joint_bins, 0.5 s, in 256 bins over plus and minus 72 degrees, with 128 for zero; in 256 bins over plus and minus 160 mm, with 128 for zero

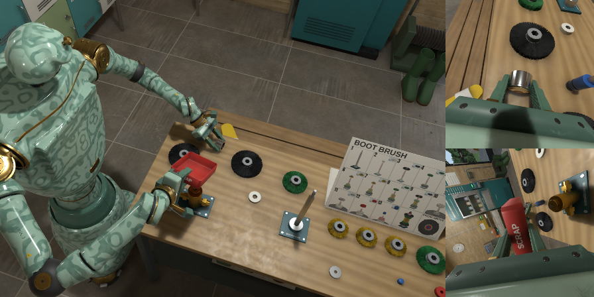R joints 72 37 -64 104 112 -55 -104, 509 -1 1036, 14 86 -49, -8 -48 -87, 34. L joints 8 43 -17 108 42 -53 -148, 524 320 800, 73 -14 -67, -19 -98 -1, 43. Torso joints 307. Base. Camera 741 -520 1994, -13 56 -82, 95 31 6

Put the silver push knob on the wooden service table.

128 128 128 128 128 128 128 57 128 125 138 135 140 112 155 76 128 128 128 128
